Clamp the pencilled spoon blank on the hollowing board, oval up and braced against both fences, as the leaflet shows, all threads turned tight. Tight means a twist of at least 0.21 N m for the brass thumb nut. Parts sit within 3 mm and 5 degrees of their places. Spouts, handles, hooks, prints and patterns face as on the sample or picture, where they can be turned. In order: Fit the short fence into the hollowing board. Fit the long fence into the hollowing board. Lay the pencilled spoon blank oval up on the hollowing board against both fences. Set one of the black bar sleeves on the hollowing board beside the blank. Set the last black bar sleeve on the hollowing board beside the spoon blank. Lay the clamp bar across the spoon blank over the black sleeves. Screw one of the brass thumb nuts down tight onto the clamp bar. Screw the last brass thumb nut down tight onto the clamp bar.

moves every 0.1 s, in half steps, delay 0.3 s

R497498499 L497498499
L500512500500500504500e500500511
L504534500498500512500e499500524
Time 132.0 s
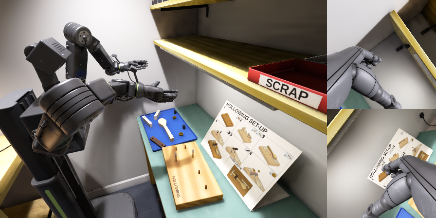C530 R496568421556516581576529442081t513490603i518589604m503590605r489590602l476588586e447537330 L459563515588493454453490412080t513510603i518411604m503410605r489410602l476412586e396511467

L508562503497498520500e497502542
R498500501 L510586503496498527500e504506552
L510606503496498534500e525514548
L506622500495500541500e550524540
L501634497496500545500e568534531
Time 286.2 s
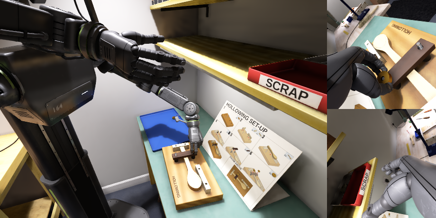C530 R499512330592516535529529409081t513490603i518589604m503590605r489590602l476588586e406481282 L523649410500600499496501600021t514477604i520444605m505443605r492467549l482467544e467579472

L500498500502450499500i500498500m500498500
L498498501502416499500t500501500i500497500m500498500
L496498500502390499500t500502500i500497500m500497500
L495498498499378498500m500497500e436536517
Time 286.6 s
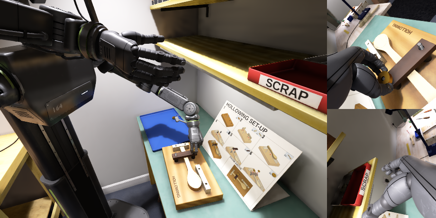C530 R499512330592516535529529409081t513490603i518589604m503590605r489590602l476588586e406481282 L523649409500600499493501600023t515479605i520443605m505442606r492467549l482467544e467579472

L496496495497374497500t500502500i499499500
L499494496496370495500
L503494501498368494500t499501500r500500502l500500502
L501496504500366496500m500501500r500499504l500500503
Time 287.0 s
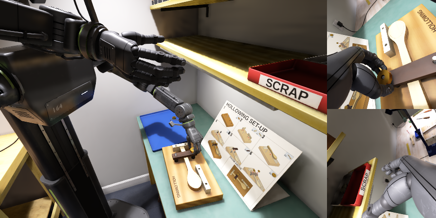C530 R499512330592516535529529409081t513490603i518589604m503590605r489590602l476588586e406481282 L522649410499600502439498579029t515481605i520439605m505438606r492467549l482468544e458583477

L500498504501364497500t498501500l500499504
L498500505501370497500r500500502
L495498504502404499500r500500502l500500502
L494500502502444499500
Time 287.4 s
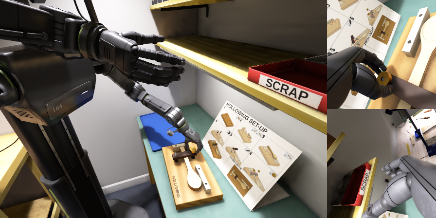C530 R499512330592516535529529409081t513490603i518589604m503590605r489590602l476588586e406481282 L523648409500600500405500530031t514482605i519439605m505438606r492467550l482468545e448593469

Lr499500503l500500501
Lr500500502l501500501
Ll501500501
hold
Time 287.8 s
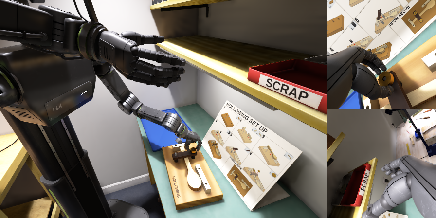C530 R499513329592516535529529409081t513490603i518589604m503590605r489590602l476588586e406481282 L523648409500600500403500474031t513482605i519439605m505439606r492467553l482467548e442601453

Lt500497500i501503500m500503500l500500501
L497498499500506500500t500495500i501505500m500506500
L497498499500518500500t500495500i500505500
L498500501500558500500t500495500i500501500m501501500
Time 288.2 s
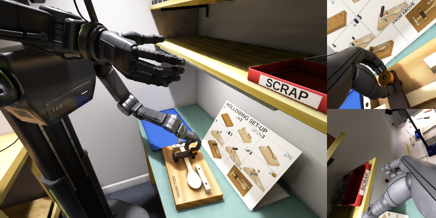C530 R499512329592516535529529409081t513490603i518589604m503590605r489590602l476588586e406481282 L523648410500600500404500471031t513482605i519439605m505439606r492467555l482467549e442601452

L499500503500598500500t500498499i499502499m500503498e532456602
L497500503500630500500t500493498i499504499m500505498r499499499l500500499
L497498503498646501500t500489497i499506499m500507498r500500497l500500498
L497498503498650501500t499488497l501500498
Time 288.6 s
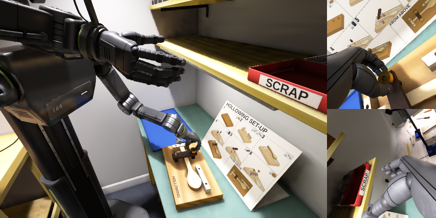C530 R499513329592516535529529409081t513490603i518589604m503590605r489590602l476588586e406481282 L523649409500600501401500487024t513479605i520442606m505442606r492467555l482467550e443599459

L500498504498648501500i500505499m500507498l501500498
L500498506498644501500r500500498l501500498
L504496509498642501500t502489497r500500498l500500498
L504494505496644500500r500500498l500500498
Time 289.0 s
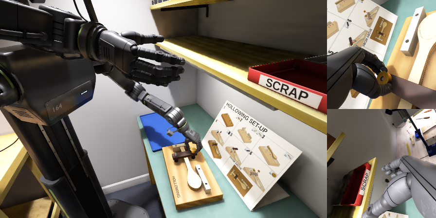C530 R499512330592516535529529409081t513490603i518589604m503590605r489590602l476588586e406481282 L522649409500600501421499561022t512478604i519444605m505442605r492467553l482467548e456584476

L503494501494646500500
L499494498492616501500t498490498r500500498l500500498
L499494498492572501500
hold
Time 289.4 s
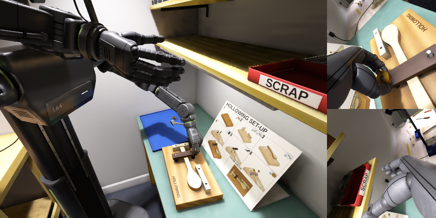C530 R499513329592516535529529409081t513490603i518589604m503590605r489590602l476588586e406481282 L523649410500600503476497597021t515477604i520443605m505442605r492467551l483467546e466577475

Lr499499499l500499499
hold
hold
L499496498500496500500t497491498i499504499m500506498r500499499
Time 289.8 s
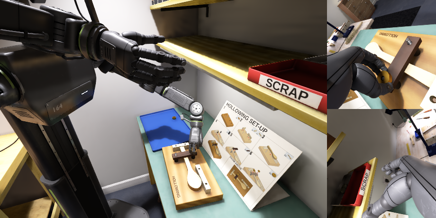C530 R499513330592516535529529409081t513490603i518589604m503590605r489590602l476588586e406481282 L523649410500600500525500597022t515477604i520444605m505443606r492467549l482467544e472577466

L499496498500482500500t499496499i500502499m500502499
L499498498502444499500t500500499i500499500m500499500r500501500
L498498501502402499500t500501500i500498500m500498500r500501501
L496498501502370499500t500501500i500498500m500498500
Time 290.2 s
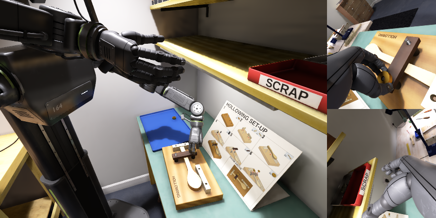C530 R499512330592516535529529409081t513490603i518589604m503590605r489590602l476588586e406481282 L523649410500600499526501597022t515478605i520444605m505443606r492465548l482466544e472577466

L493496498497356499500t500502500i500498500m500498500e425528555
L494496496495352498500t500503500i500498500m500497500
L498494494494348496500i499498500e393590480
L503492497497346493500
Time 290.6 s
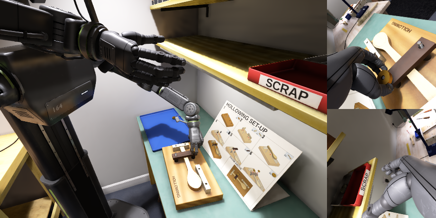C530 R499513329592516535529529409081t513490603i518589604m503590605r489590602l476588586e406481282 L523649410499600503485497599026t514479604i521441605m505440606r492466549l482466544e468577474

L503494503500342494500m500500499r500500502l500500501
L503494507502340495500t499501500m500501500r500500503l500501503
L501496508502348495500m500501500r500501503l500501502
L497496508503386497500r500500502l500501504
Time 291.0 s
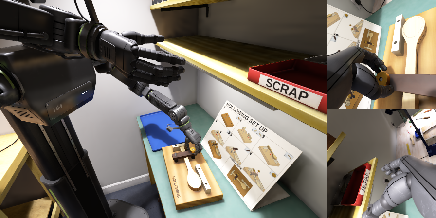C530 R499512330592516535529529409081t513490603i518589604m503590605r489590602l476588586e406481282 L522649408498600500413498550032t514482604i520438605m505437606r492466549l482466544e449592470

Lt499500500r500500502
L495500504r500500502
hold
Lr500500502l501500501
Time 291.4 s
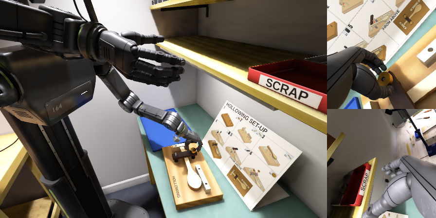C530 R499512329592516535529529409081t513490603i518589604m503590605r489590602l476588586e406481282 L523648409500600499401499484032t514483604i520438605m505438606r492467552l482467546e442601455

hold
Lt500498500i500503500m500504500l500500501
L498498501500506500500t500495500i500505500m500506500r500499501
L499498503500518500500i500505500
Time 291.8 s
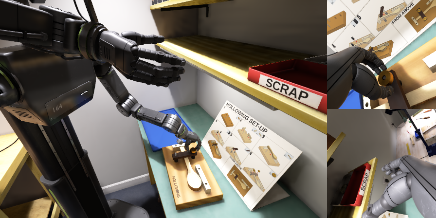C530 R499512329592516535529529409081t513490603i518589604m503590605r489590602l476588586e406481282 L523648409500600500404500471032t513483604i520438605m505438606r492467554l482468549e441602451

L499500503500556500500t500496500m500501499e514480563
L499500503500598500500t499500500i500502500m500502499
L498500501500630500500t500496499i500504499m500504499r500500499
L498498501498646501500t500491498i499506499m500506499r500500497l501499498
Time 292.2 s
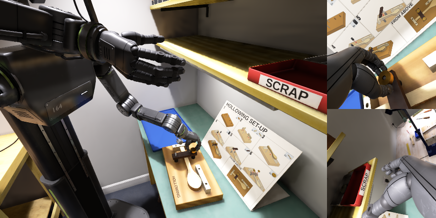C530 R499513329592516535529529409081t513490603i518589604m503590605r489590602l476588586e406481282 L523648409500600501403500476025t513479605i520441606m505442606r492466555l482468550e441601454

L496498501498652501500t501488497i499506498m500507498
L498498505496650501500i499504499
L501496508496646501500t501488497i500504499m500508497r500500498l500500498
L504496509496644501500r500500498
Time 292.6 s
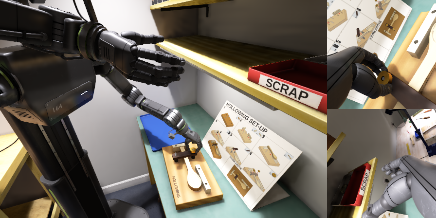C530 R499512330592516535529529409081t513490603i518589604m503590605r489590602l476588586e406481282 L523649409500600502410499543022t513478604i520444605m505443606r492466554l482467549e451590472

L504494505496646500500t500489497r500500498l500500498
L501492502493646498500r500500498l500500498
L500492500491612499500
L500492500494568500500t497490498i499505499r500500498l500499498
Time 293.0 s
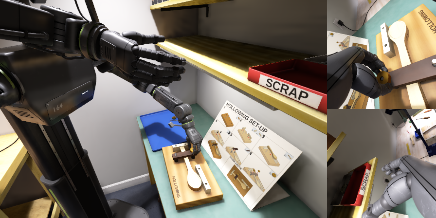C530 R499513330592516535529529409081t513490603i518589604m503590605r489590602l476588586e406481282 L522649409499600503459497591021t515477604i520444605m505443605r492466552l482467547e463579476

hold
L499494498
Lt496490497r500499498l500499499
hold
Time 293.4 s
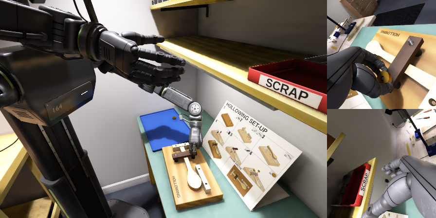C530 R499513329592516535529529409081t513490603i518589604m503590605r489590602l476588586e406481282 L523649410500600500524500597021t515477604i520443605m505443605r492466549l482466544e472578466

Lt497492498i499504499m501507498r500499499
L499496498500496500500t499497499i500501499m500502499r500500501
L499496498500486500500t501500500i500499500m500499500l500501501
L500496500500448500500t500501500i500498500m499499500r500501501
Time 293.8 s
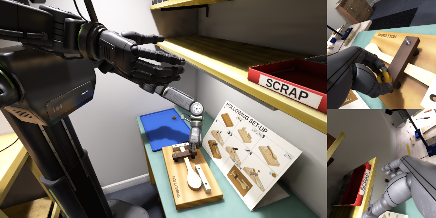C530 R499512330592516535529529409081t513490603i518589604m503590605r489590602l476588586e406481282 L523649410500600500527500596021t514477604i520444605m505443605r492465548l482465543e472578466

L500498500502406499500t500501500i500498500m500498500
L496500501500374500500t500502500i500497500m500497500
L496498500497360499500t500503500i500497500m500496500e433518559
L494494496495356498500i500498500
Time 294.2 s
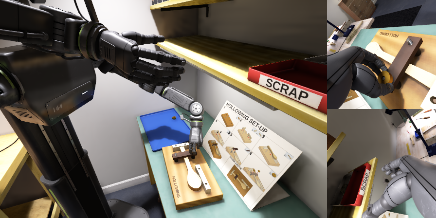C530 R499513329592516535529529409081t513490603i518589604m503590605r489590602l476588586e406481282 L523649410500600501512499599025t515479605i521442605m505441606r492466549l482466544e469578470

L495494493496352495500e404574491
L500492494496348495500t500501500m500500499r500500501e396596449
L504494500500344494500t499501500i499500500m500501500r500500503l501501503
L505494507500340494500t498501500r500501503
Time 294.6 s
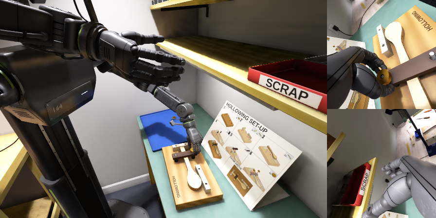C530 R499512330592516535529529409081t513490603i518589604m503590605r489590602l476588586e406481282 L522649410498600502443497582031t515482605i521438605m505437606r492466549l482466544e458583477

L501496508502344495500m501501500r500501503
L497496508503378497500
L493498505503424497500r500500502l500500501
Ll500500501
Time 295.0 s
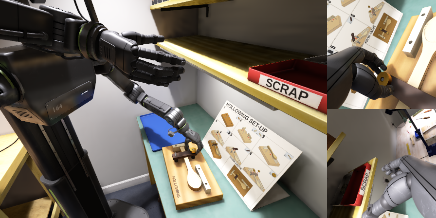C530 R499512329592516535529529409081t513490603i518589604m503590605r489590602l476588586e406481282 L523649409498600500403499524032t514482605i520438605m505438606r492466551l482467546e447595467

L496500501l500500501
Lr500500501l500500501
Ll500500501
Lt500498500i500502500m500502500r499499502l500500502
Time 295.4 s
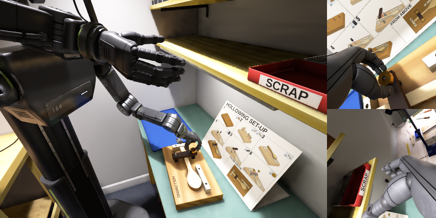C530 R499513329592516535529529409081t513490603i518589604m503590605r489590602l476588586e406481282 L523648409500600500404500472032t513483605i520438605m506439605r492467553l482467548e441602451

L498500501500506500500t500495500i500505500m500505500
L498500501500514500500i500505500
L499500503500548500500t499495500i500505500m500505500e515482554
L499500503501590502500t500499500i500501500m500501500
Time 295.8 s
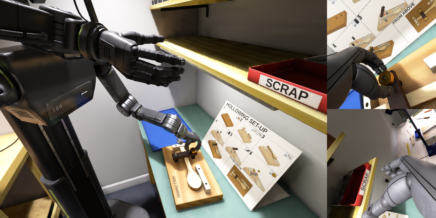C530 R499512329592516535529529409081t513490603i518589604m503590605r489590602l476588586e406481282 L523648409501600500404501471030t513482605i520439605m506439605r492467555l482467549e441602451

L499500503500626500500t500494499i500503499m500503499r500500499l500500499
L498500501498644501500t501489497i499505498m500504498r500500497l500500498
L496498500498650501500t501487497i499506499m500505498l501500498
L496498501498650501500m500505498l501500498
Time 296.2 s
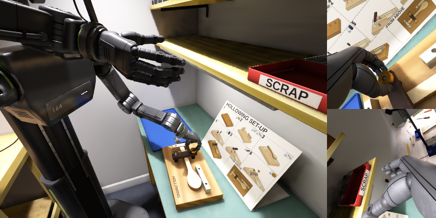C530 R499512329592516535529529409081t513490603i518589604m503590605r489590602l476588586e406481282 L523649409500600501400500491024t513479605i520442606m505443606r491466556l482467550e442600458

L500496504498648501500t503488497i500506499m500507498r500500498l501499498
L502496506498644501500r500500498
L501496504496644500500t504488497r500500498l500500498
L498494501494648500500
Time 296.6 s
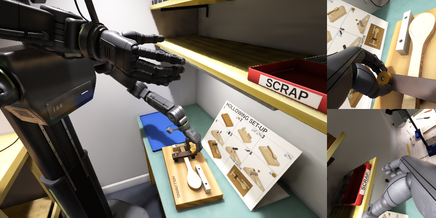C530 R499512330592516535529529409081t513490603i518589604m503590605r489590602l476588586e406481282 L523649409500600502425499566023t511478604i519443605m505442605r491466553l482467548e455586475

L497494497492620501500i498508498r500500498l500500498
L495494498494578500500
L495494498
L496494500498514501500t500489497r500499498l500499498
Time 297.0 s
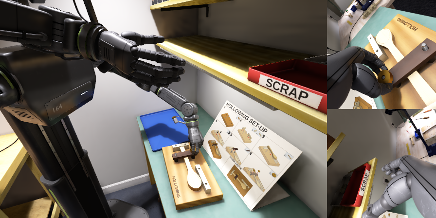C530 R499513329592516535529529409081t513490603i518589604m503590605r489590602l476588586e406481282 L523649410500600503493498600022t514477604i521442606m505442605r492466551l482466546e468578472

hold
hold
hold
L496496500500494500500t500490497i499507498m500506498r500499499
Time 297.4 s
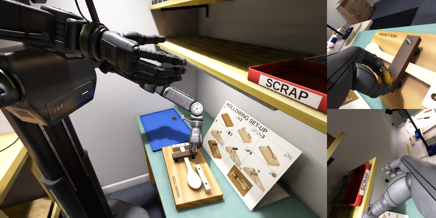C530 R500513330592516535529529409081t513490603i518589604m503590605r489590602l476588586e406481282 L523649410500600499527501596022t514477604i520442606m505443605r492466549l482466544e472577466

L496496500500482500500t500495499i500503499m500503499
L496496500502442499500t501500500i500499500m500499500r500500501
L496498501502402499500t501501500i500498500r500501501
L496498501502372499500t501501500i500498500m500498500
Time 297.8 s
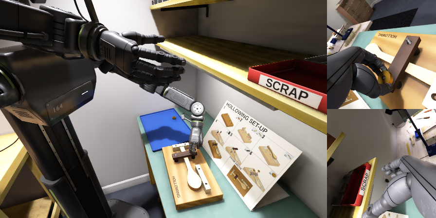C530 R499513329592516535529529409081t513490603i518589604m503590605r489590602l476588586e406481282 L523649409500600499526501597023t513478604i519442605m505443605r492465547l482465543e472578466

L496498500497360499500t501502500i500497500m500498500e431522555
L496496495495354498500t500503500i500497500m500498500
L497494493494352496500
L500492496496346495500m500500499
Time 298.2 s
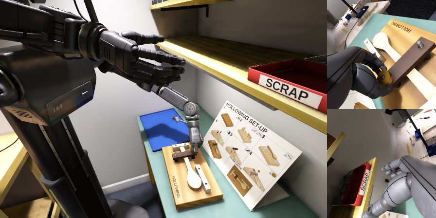C530 R499512329592516535529529409081t513490603i518589604m503590605r489590602l476588586e406481282 L523649410500600502485498599027t513479604i520440605m505440606r492466548l482465543e467578474

L503492501498342494500i500501500
L504492505500340494500r500500502l500500501
L500494506502346493500l500502505
L498496505502382495500m500501500r500500504l500501504
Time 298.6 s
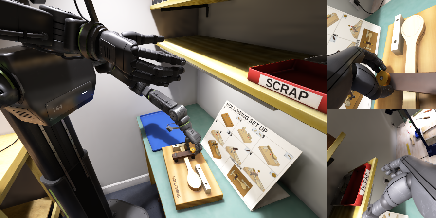C530 R499512330592516535529529409081t513490603i518589604m503590605r489590602l476588586e406482282 L522649409498600501420497560032t513482604i520437605m505438605r492466548l482465543e454587475

Lt499501500l500501502
Ll501501502
Lr500500502l501501502
hold
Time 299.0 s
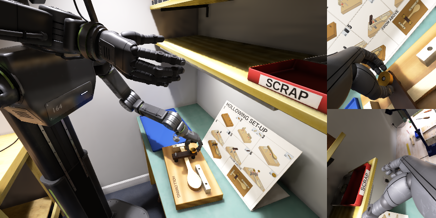C530 R499512329592516535529529409081t513490603i518589604m503590605r489590602l476588586e406481282 L523648409499600499401499485031t513482604i520438605m505438605r492466551l482467546e443600457

Lr500500502
Lt500498500i500503500m500501500r500500502l500500502
L498498501500502500500t500495500i500505500m500504500
L498498501500504500500i500505500
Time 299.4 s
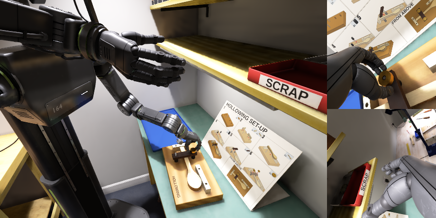C530 R499512329592516535529529409081t513490603i518589604m503590605r489590602l476588586e406481282 L523648409500600500404500471032t512483604i520438605m505439605r492466553l482468548e442601452

L499498503500508500500t500495500i500501500m500504500
L498500501500512500500t500501500i500502500m500499500
L498500501500520500500t501491498i499506499m500504499r500500499l500499499
L498500501500528500500t502481494i499511497m500508497r500500497l501500498
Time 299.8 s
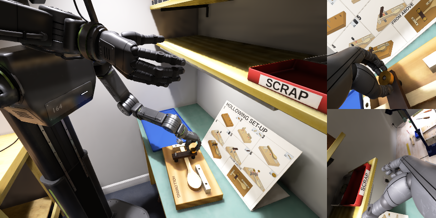C530 R499513329592516535529529409081t513490603i518589604m503590605r489590602l476588586e406482282 L523648409500600500404500472026t513480604i520441606m505441605r492466555l482468550e442601452

L499500503500554500500t502473490i498514495m500512495
L500498504500582500500t502475491l501500498
L499498503500604500500t501475491i498514496m499512496r500500498l501500498
L499498503500614500500r500500498
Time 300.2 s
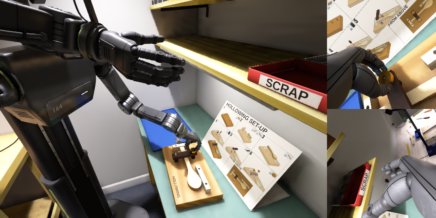C530 R499512329592516535529529409081t513490603i518589604m503590605r489590602l476588586e406482282 L523649409500600500401500484022t514477604i520443605m505443605r492466554l482467549e442600457

L499498503498620501500t501475490r500500498l500500498
L499498503498620501500r500500498l500500498
L500498504498620501500
L501498504498618501500r500500498l500500498
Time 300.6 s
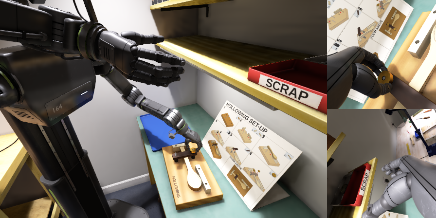C530 R499512330592516535529529409081t513490603i518589604m503590605r489590602l476588586e406482282 L523649409500600501407499537021t513477604i520444605m504444605r492466551l483467547e450591472

L501498504497612499500
L503496503497608499500
L500496500496600500500t498476491m501511496r499499499l500499499
L497496499496594500500
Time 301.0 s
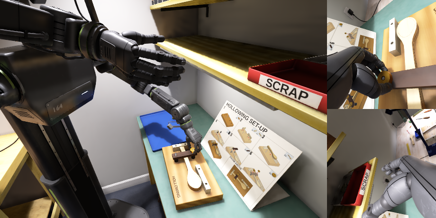C530 R499512330592516535529529409081t513490603i518589604m503590605r489590602l476588586e406482282 L523649410500600502449498586020t514477604i520444605m504444605r492466549l482467545e463579477

L497496497496582501500
L497496497498570501500t494476491r500499499l500499499
L496496500500550500500
hold
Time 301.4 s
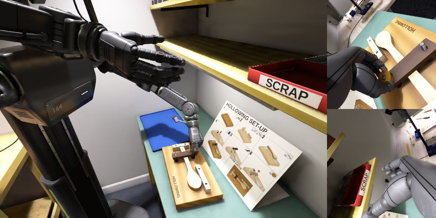C530 R499513329592516535529529409081t513490603i518589604m503590605r489590602l476588586e406482282 L523649410500600501494499600020t517476604i520443606m504444605r491465548l482466544e468578473

Lt491476490i499515495r500499499l500499500
L496498500500506500500
Lt489476490
hold
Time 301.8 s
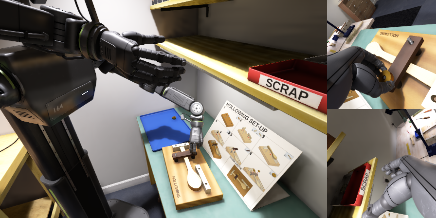C530 R499513329592516535529529409081t513490603i518589604m503590605r489590602l476588586e406481282 L523649410500600500525500597020t519476604i519443606m504444605r492465547l482465543e472578466

hold
L496496500t492480493i499511497m501508497
Lt496492498i500504499m501503499
L496494500t500501500i500499500m500499500
